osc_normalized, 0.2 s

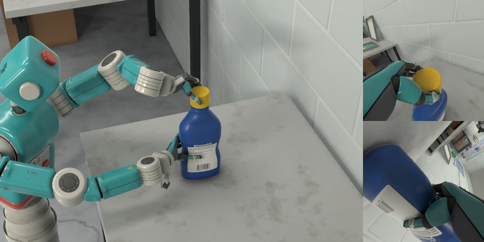R 464 221 847, 73 67 -12, -68 74 2, 51, tips 9 -4 82, 11 57 83, 1 57 83, -10 59 81, -20 81 56. L 476 227 1028, 65 27 -71, 34 -94 -5, 44, tips 11 -4 82, 13 -58 83, 3 -58 82, -8 -55 80, -18 -54 72. Camera 1043 -864 1930, -39 68 -63, 88 48 -2

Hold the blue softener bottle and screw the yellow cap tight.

[0.000, 0.000, 0.000, 0.000, 0.000, 0.000, -0.15, 0.000, 0.000, 0.000, 0.000, 0.000, 0.000, 0.000, 0.000, 0.000, 0.000, 0.000, 0.000, 0.000, 0.000, 0.000, 0.000, 0.002, -0.035, 0.000, 0.000, 0.000, 0.09, 0.000, 0.000, 0.000, 0.000, 0.000, 0.000, 0.000, 0.000, 0.000, 0.000, 0.000, 0.000, 0.000, 0.000, 0.000]
